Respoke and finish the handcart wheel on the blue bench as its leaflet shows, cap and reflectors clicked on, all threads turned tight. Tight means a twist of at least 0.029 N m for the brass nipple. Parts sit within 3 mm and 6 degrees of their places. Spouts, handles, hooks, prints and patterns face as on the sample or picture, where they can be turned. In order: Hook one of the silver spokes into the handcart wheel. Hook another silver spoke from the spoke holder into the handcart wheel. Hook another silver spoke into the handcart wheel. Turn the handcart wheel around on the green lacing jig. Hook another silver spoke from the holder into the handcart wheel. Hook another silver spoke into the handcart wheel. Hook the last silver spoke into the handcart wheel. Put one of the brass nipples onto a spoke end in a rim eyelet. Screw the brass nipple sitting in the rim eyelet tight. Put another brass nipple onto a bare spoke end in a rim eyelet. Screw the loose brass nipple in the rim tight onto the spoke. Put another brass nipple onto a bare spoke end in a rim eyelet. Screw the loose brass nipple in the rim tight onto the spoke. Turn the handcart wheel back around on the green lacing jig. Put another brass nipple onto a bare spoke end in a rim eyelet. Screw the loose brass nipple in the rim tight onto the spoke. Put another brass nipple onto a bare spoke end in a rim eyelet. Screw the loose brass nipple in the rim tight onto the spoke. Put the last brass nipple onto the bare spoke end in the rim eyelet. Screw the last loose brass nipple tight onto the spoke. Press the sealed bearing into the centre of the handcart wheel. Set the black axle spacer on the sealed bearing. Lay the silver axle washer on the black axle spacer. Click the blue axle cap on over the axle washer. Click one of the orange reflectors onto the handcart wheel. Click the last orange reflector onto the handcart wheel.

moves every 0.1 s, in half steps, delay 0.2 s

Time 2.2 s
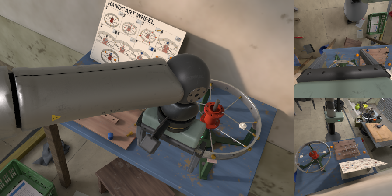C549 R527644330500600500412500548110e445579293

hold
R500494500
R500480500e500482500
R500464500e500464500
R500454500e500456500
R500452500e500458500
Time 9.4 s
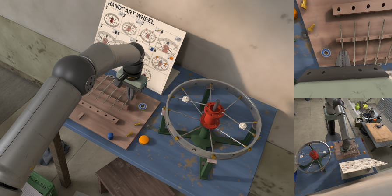C549 R507730446500600500412500548001e473631373

hold
R500494500
R500486500
R503470497
R508456494501500498500
R519436487503500497500
R530424476504500498500
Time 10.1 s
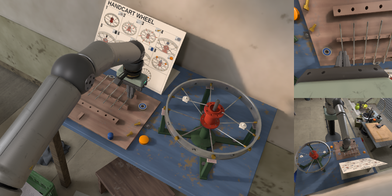C549 R507727445500600500412500548001e472628372

R545418464508500496500
R555420455509500495500
R564426447511500493500
R573432443512500495500
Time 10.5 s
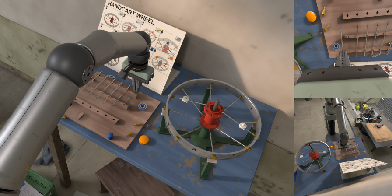C549 R514711440502600504412500548001e473615365

R575438440512500495500
R576442438514500493500
R578448437514500493500
R582452435514500493500
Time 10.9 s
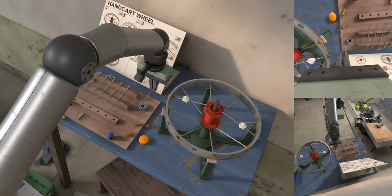C549 R529696427507599513412500548001e478600352

R582456435514500493500
R581458432514500493500
R584466432514500493500
R583476433514500493500
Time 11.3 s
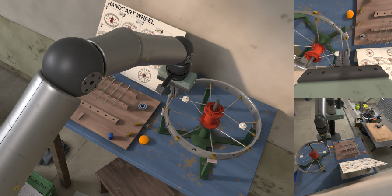C549 R546685413513596524412500548001e483591338

R574488442514500493500
R562496450511500493500
R544504466505500497500
R525508479504500498500
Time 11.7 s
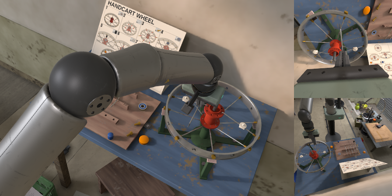C549 R564679398518592534412500548001e489589326

R510506490
R503502497
hold
hold
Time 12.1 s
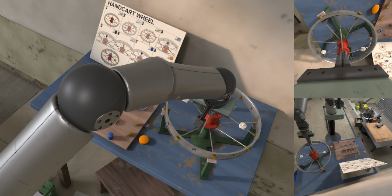C549 R571680392520591537412500548001e492589322

R501510498
R501522498
R500534497
R500540497
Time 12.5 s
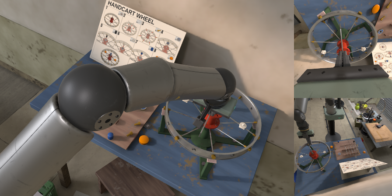C549 R571681392520591537412500548001e493590322

R498540499
R500536500
R500526500
R500520500
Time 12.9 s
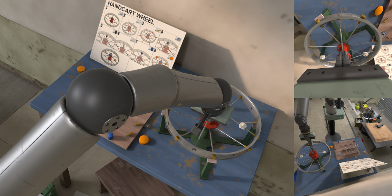C549 R571689392520591537412500548001e495593323

R500510500
hold
hold
hold
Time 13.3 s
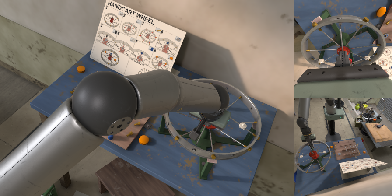C549 R570694392520591537412500548001e497594323

R498500499499500502500
R498502496
R498504493497502500500
R496504492496502502500
R495504493496500502500
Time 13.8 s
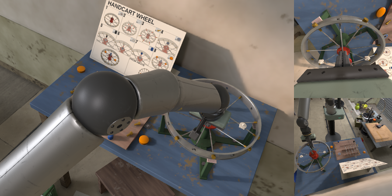C549 R570694392520591536412500548001e497594323

R498508493495500503500
R498508496493500505500
R498510499492500504500
R498510499489500504500
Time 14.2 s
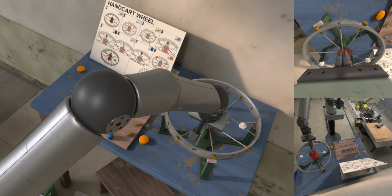C549 R570695390518593533413500549001e496594324

R498510499488500505500
R500510500491500505500
R501508498495500503500
R500502500
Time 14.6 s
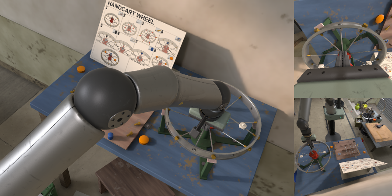C549 R569697390515595526413500549001e497597328

hold
hold
R500500500500500500513
hold
hold
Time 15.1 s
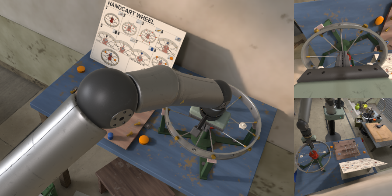C549 R569698390513596524413500549001e497598329

hold
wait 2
R498494499
R496486499
R487476503
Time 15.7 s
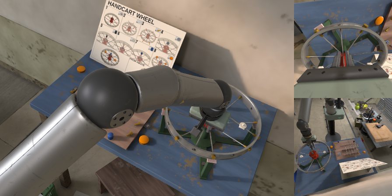C549 R569698390513596524413500549014e497598329

R477470509499500502500
R458468523496500502500
R441474537493500502500
R425484557492500504500
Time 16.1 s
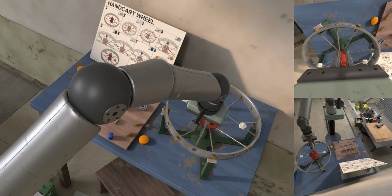C549 R565692391513596523413500549014e494595329

R416496568491500505500
R412506576491500505500
R411514577491500505500
R412520576491500505500
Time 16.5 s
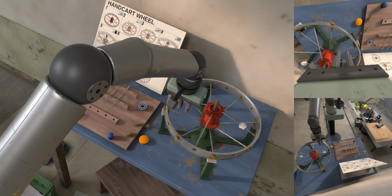C549 R549690404510598517413500549014e486592336

R412526576491500505500
R414530577491498505500
R415534575491498505500
R419540573493500505500
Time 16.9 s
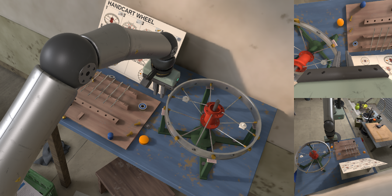C549 R529694422506599510413500549014e478597348

R420546572493500505500
R424556567492500504500
R430562564492500504500
R443564551495500503500
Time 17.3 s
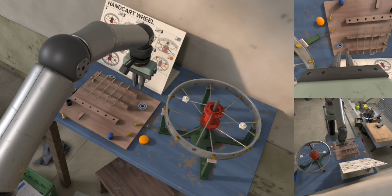C549 R511704438502600503412500548014e472607361

R458562538
R475548524499500502500
R487532513
R496516505
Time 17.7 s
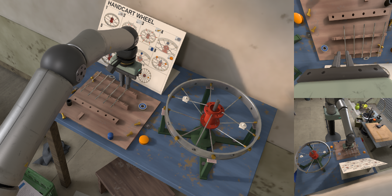C549 R500718449500600499412500548014e468622372

R499504502
hold
hold
R500510500
R500520500
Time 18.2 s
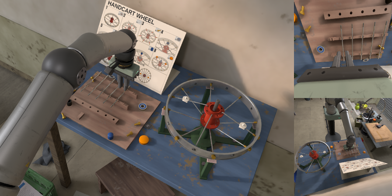C549 R499721450500600499412500548014e467627374

R500528500
R502530501503500500500
R500528503
R500522500
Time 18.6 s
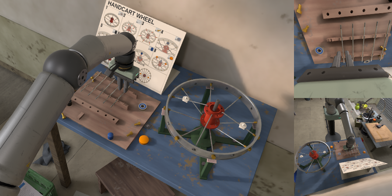C549 R499725450500600499412500548014e468629374

R500514500
R500508500
R500504500
R500502500
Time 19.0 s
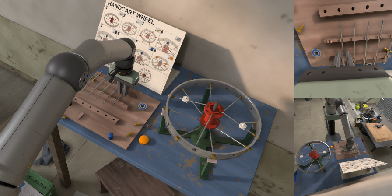C549 R499730450500600500412500548014e468631375

R500500500500500500486
R500500500
hold
hold
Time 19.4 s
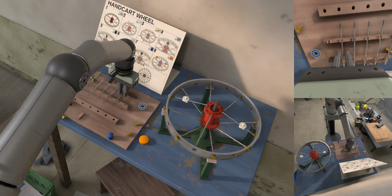C549 R499730450500600500412500548003e468632375

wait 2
R500494500
R501486498
R507472495500502497500
R515456489500506497500
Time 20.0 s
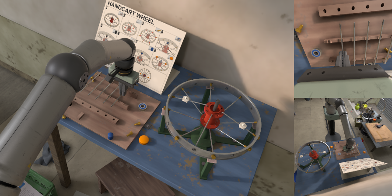C549 R499729450500600500412500548001e468631375

R528442479501512496500
R547432468504516493500
R562430455505522488500
R573432446506526487500
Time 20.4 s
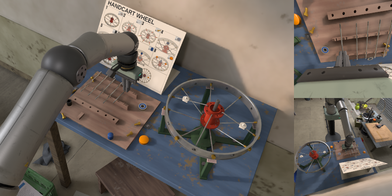C549 R504719447503600501416502554001e468624372

R579436441509530486500
R585440438510532485500
R588444437510530485500
R589448436510530485500
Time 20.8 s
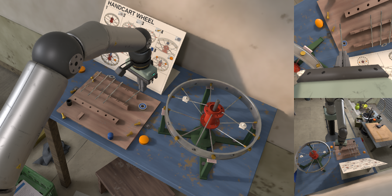C549 R520704434514599505429506571001e468608364

R590452434511532486500
R589454436511530486500
R590462434514530486500
R589472436514530486500
